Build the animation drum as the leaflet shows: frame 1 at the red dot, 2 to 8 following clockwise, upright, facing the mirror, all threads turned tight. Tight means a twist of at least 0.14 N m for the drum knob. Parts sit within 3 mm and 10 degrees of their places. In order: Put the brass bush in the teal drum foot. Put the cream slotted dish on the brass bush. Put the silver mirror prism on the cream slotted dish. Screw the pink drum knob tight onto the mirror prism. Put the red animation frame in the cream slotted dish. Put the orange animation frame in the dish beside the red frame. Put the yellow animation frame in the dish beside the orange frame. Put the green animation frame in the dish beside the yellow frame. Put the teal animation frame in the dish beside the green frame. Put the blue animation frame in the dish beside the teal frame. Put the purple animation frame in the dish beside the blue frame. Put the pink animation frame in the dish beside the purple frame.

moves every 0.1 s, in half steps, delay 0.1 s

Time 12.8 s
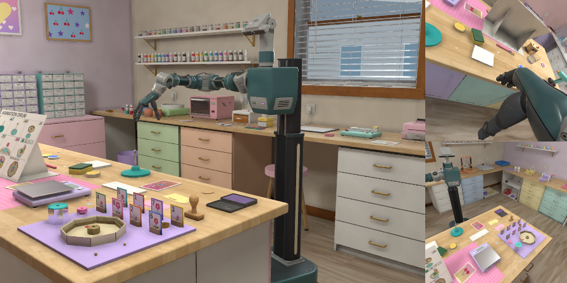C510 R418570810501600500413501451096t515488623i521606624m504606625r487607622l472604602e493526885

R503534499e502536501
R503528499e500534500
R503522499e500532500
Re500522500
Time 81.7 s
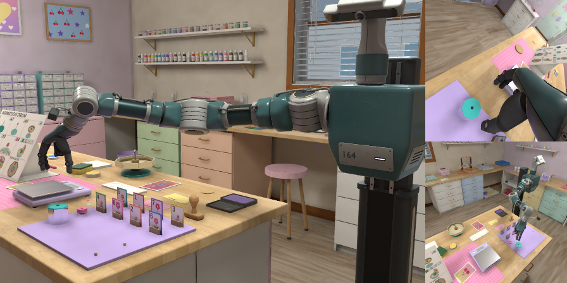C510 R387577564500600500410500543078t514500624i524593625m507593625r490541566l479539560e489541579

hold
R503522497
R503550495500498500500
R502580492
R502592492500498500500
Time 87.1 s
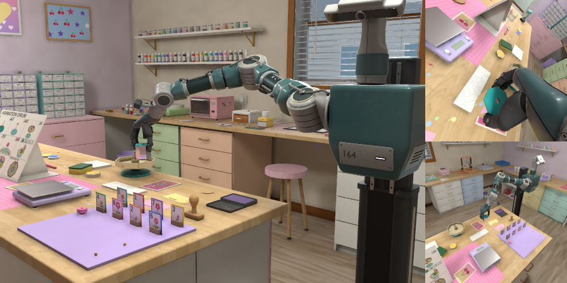C510 R437577647500600500426500567051t515511624i524577625m506577625r490542556l478542551e537508621

R498498495
hold
hold
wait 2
B497500502
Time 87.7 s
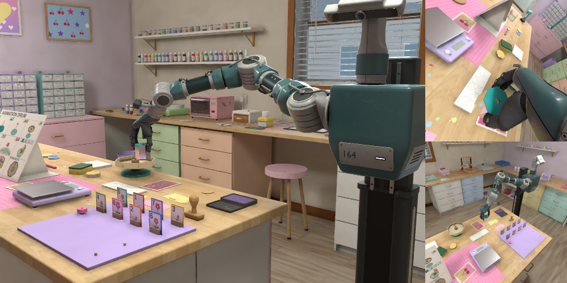C510 R436577647500600500426500567051t515511624i524577625m506577625r490542556l478542551e537508621

B492499505
B485498508
B479496511
R504498502 B473495515
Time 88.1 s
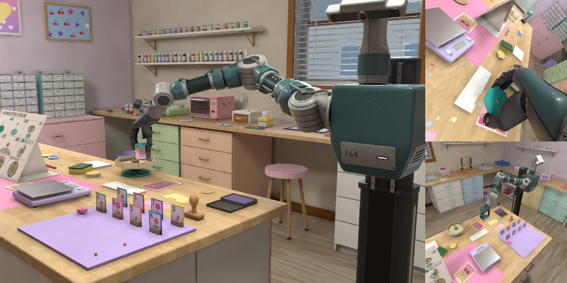C510 R437577647500600500425500566051t515511624i524577625m506577625r490542556l478542551e537508622

B468495519
B463494522
B458493524
B453492527
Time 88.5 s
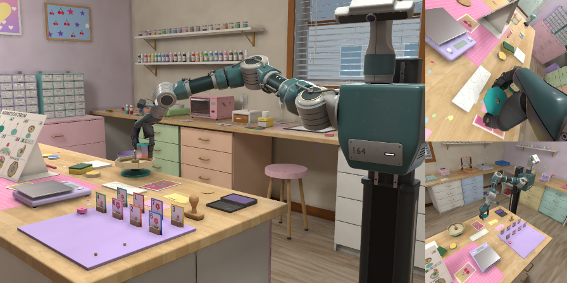C510 R438577649500600500421500561051t515511624i524577625m506577625r490542556l478542551e540508629

B449492530
B446491532
B443490533
B440489535
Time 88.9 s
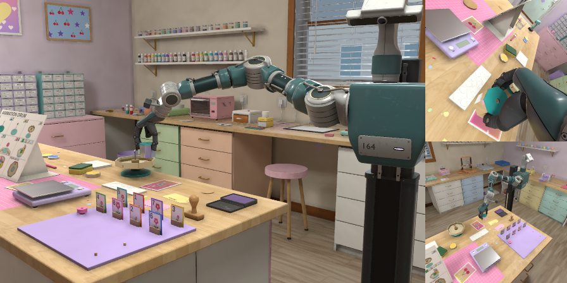C510 R440577652500600500417500555051t515511624i524577625m506577625r490542556l478542551e543508641

B437488537
B436488538
B435488538
B434488538
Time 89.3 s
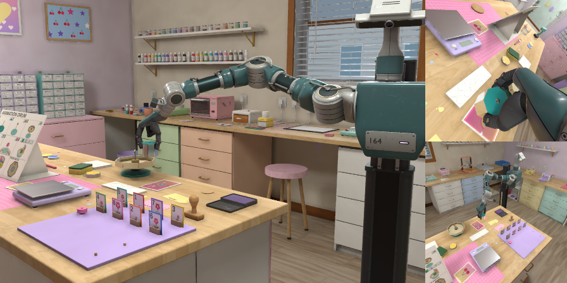C510 R442577656500600500411500545051t515511624i524577625m506577625r490542556l478542551e545508656

B434488538
B434488538
B435489538
B437489537
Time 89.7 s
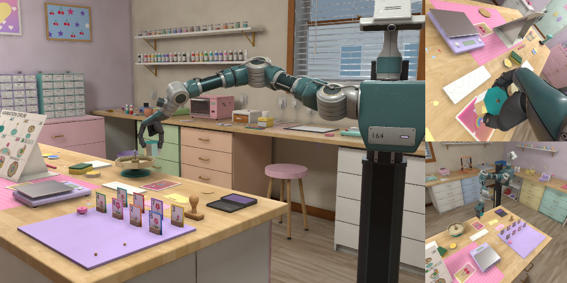C510 R443577661500600500406500535051t515511624i524577625m506577625r490542556l478542551e546508672

B440489535
B443490533
B445491532
B449491530
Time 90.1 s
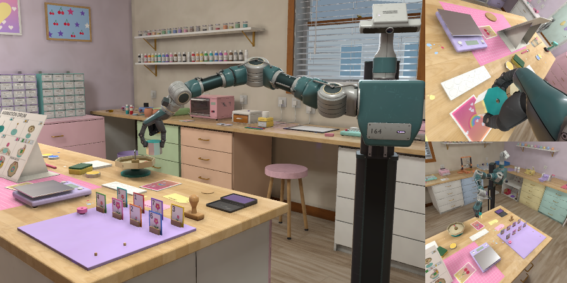C510 R444577665500600500403500525051t515511624i524577625m506577625r490542556l478542551e545508686

B453492528
B458493525
B463494522
B468494518
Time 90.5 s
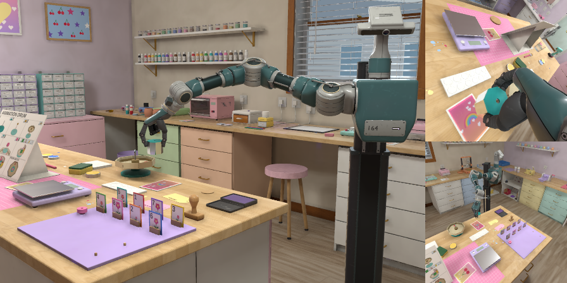C510 R445577668500600500402500518051t515511624i524577625m506577625r490542556l478542551e544508698

B473496515
B479497512
B485498509
B491498505
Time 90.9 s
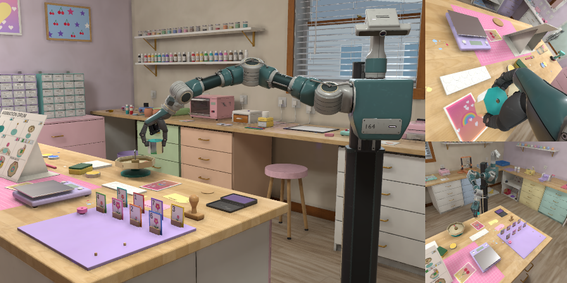C510 R445577670500600500401500513051t515511624i524577625m506577625r490542556l478542551e543508704

B495499503
B492496505
B481490511
B468482519
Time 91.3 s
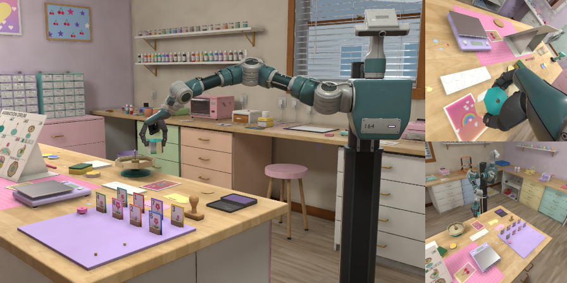C510 R445577670500600500401500512051t515511624i524577625m506577625r490542556l478542551e542508706

B457476525
B450472529
B446470532
B445470533
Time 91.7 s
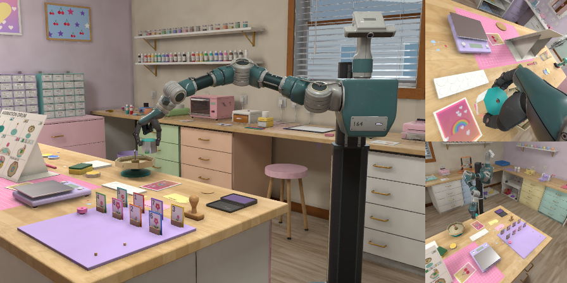C510 R437577674500600500400500505051t515511624i524577625m506577625r490542556l478542551e533508716

B447471532
B452474529
B461478524
B471484518
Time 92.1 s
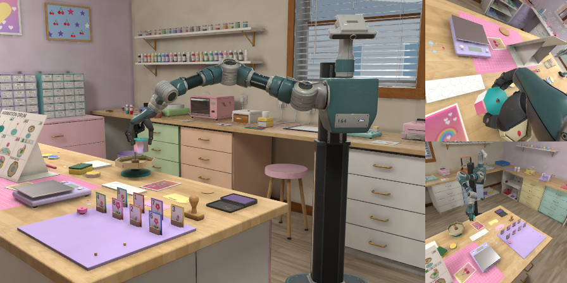C510 R429577678500600500400500496051t515511624i524577625m506577625r490542556l478542551e520508728

B483490510
hold
hold
hold
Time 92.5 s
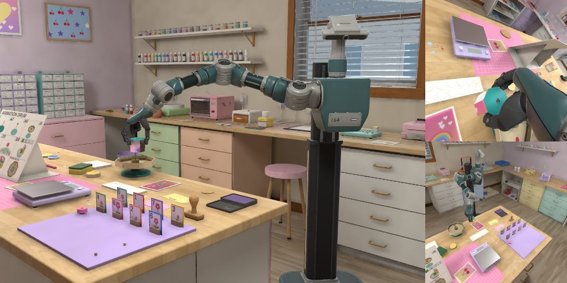C510 R426577679500600500400500493051t515511624i524577625m506577625r490542556l478542551e515508733

hold
hold
hold
hold
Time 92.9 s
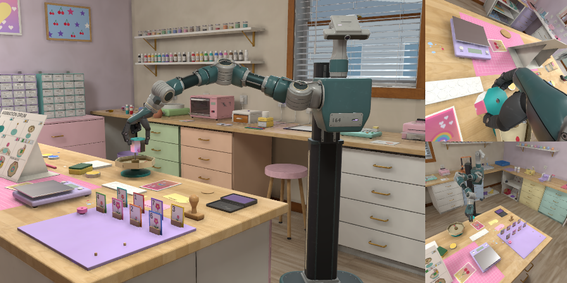C510 R426577679500600500400500493051t515511624i524577625m506577625r490542556l478542551e515508732

hold
R499498517500502500500
R492498541500504500500
R485496566500506500500
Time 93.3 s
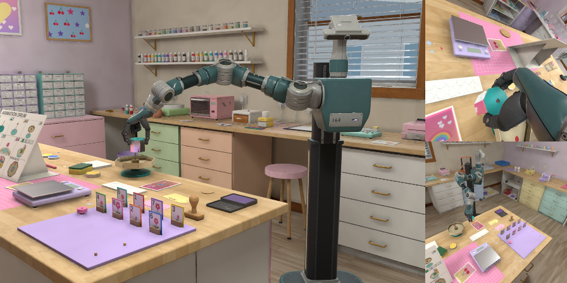C510 R426577681500600500400500494051t515511624i524577625m506577625r490542556l478542551e515508733

R481496584500508500500
R477496597500510500500
R475496605500510500500
R477496597499508502500
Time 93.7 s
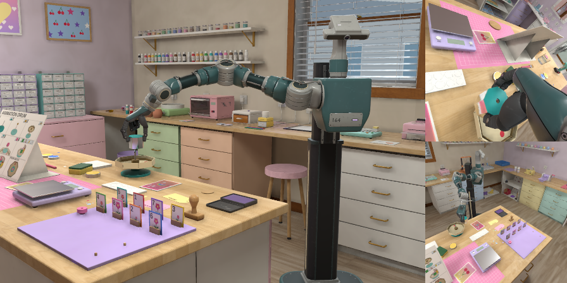C510 R422577696500600500400500499051t515511624i524577625m506577625r490542556l478542551e517509738

R480496586501508503500
R486498564502506501500
R491498544500504500500
R496498522500502500500
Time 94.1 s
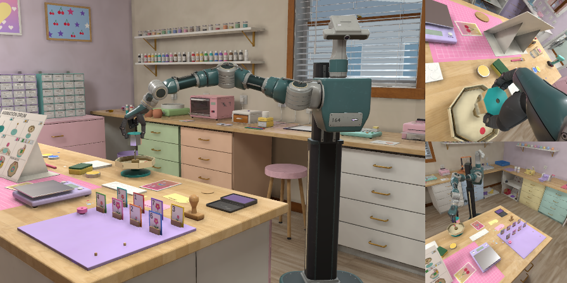C510 R417576715500600500400500505051t515511624i524577625m506577625r490542556l478542551e519512743

hold
hold
hold
hold
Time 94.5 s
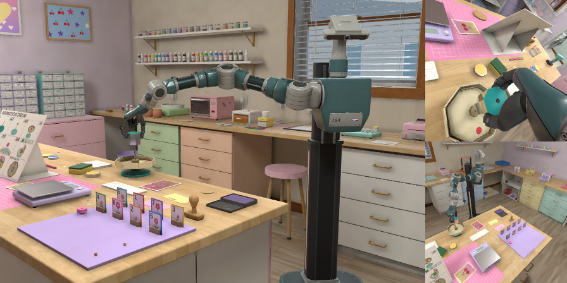C510 R416576717500600500400500505051t515511624i524577625m506577625r490542556l478542551e519513744

hold
R504498495
hold
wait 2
R503516503500502500500
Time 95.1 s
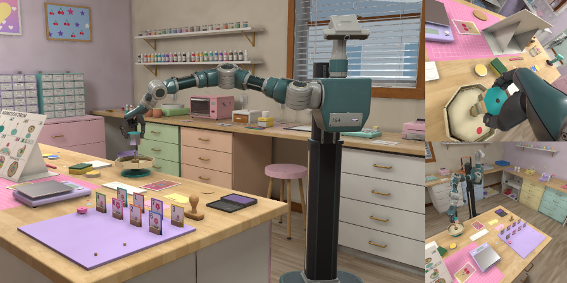C510 R416576717500600500400500505051t515511624i524577625m506577625r490542556l478542551e519513744

R505534509500504500500
R503544508
R505540504500502500500
R504524500t500519497i498490498m501492499r500501499
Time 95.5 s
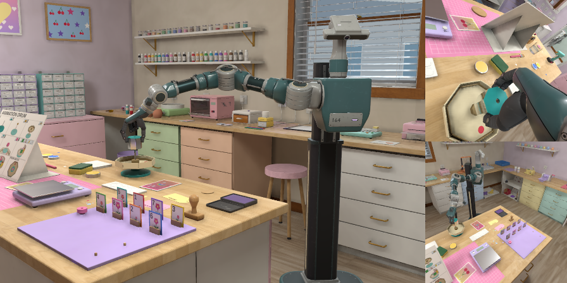C510 R416582719500600500400500507051t515511624i524577625m506577625r490542556l478542551e519515744

hold
hold
hold
hold
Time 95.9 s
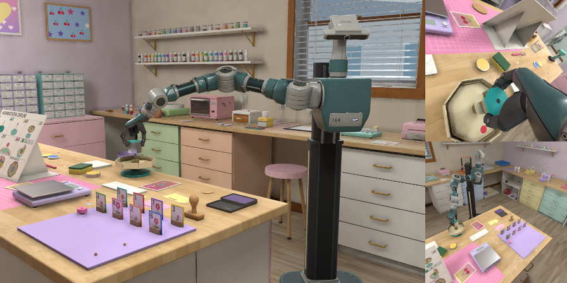C510 R416586719500600500400500508051t514512624i523577625m507578626r490543556l478542551e519516744

R503504499
R503508499t502519498m499492498
R503510497
R503508497
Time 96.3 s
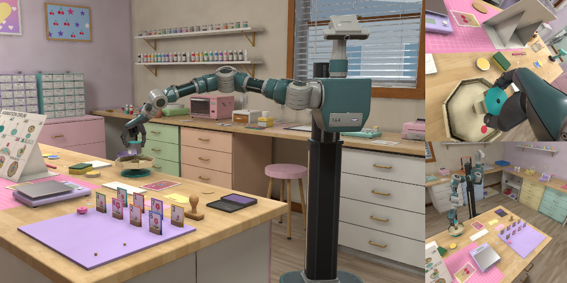C510 R416587719500600500400500508051t514512624i523577625m507578626r490543556l478542551e518517744

R503508497
R503510497
R503510497
R503510499
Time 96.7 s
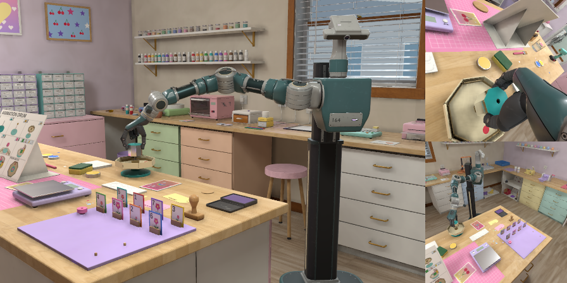C510 R416589719500600500400500508051t514512624i523577625m507578625r490543556l478542551e518518744

R503508499
R503508497
R503510497
R503510497
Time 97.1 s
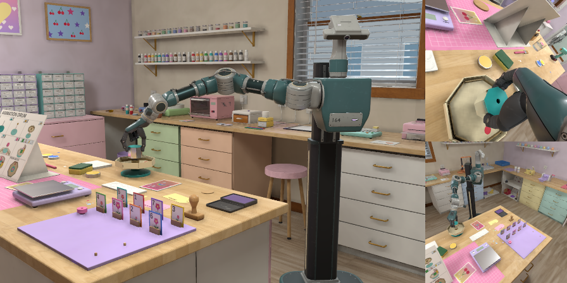C510 R416592719500600500400500507051t514512624i523577625m507578625r490543556l478542551e518519743

R503510499
R504508500
R505510498
R503510497
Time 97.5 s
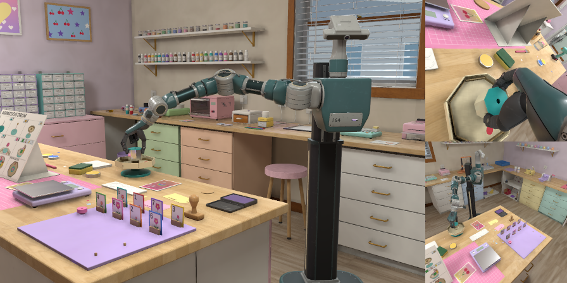C510 R416594719500600500400500508051t515512624i523577625m507578625r490543556l478542551e517520743

R503510497
R503508497
R503508497
R503510497
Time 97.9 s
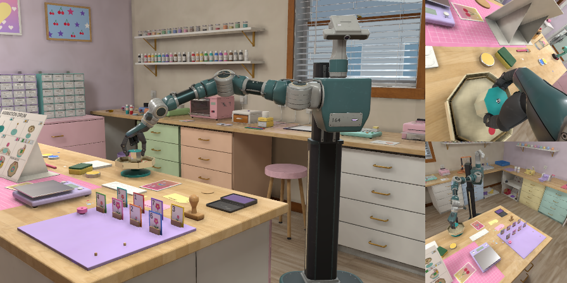C510 R416596719500600500400500508051t515512624i523577625m507578625r490543556l478542551e517521743

R503510497
R503508499
R503504499
hold
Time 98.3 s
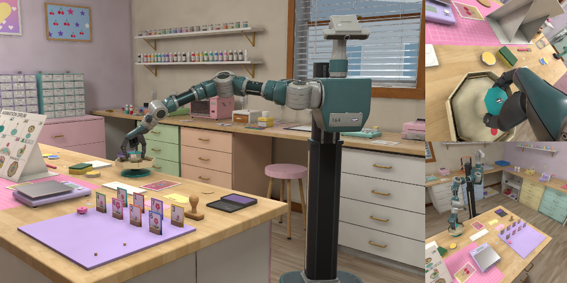C510 R416598719500600500400500508051t515511624i523577625m507577625r490543556l478542551e516522742

hold
Rt501510499i500495499m500496499
R505500498t500501500i500500501m500500501
Rt500499500i500501500m500501500
Rt500498500i500502500m500502500
R503498499t500498500i500502500m500502500
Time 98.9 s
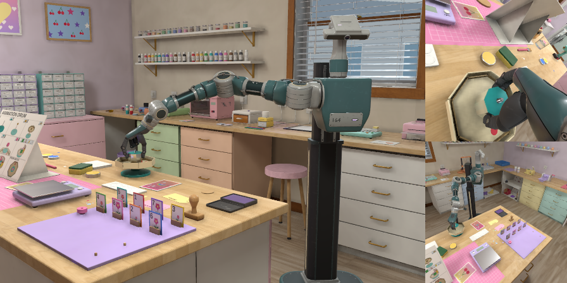C510 R416598719500600500400500508053t515511624i523579625m507579626r490543556l478542551e517522742

R503494499t500497500i500503500m500503500
R503480497t500495500i500507500m500508500r500499504l500499503
R505464498t500497500m500507500
R504440500t500499500r500498507l501498506
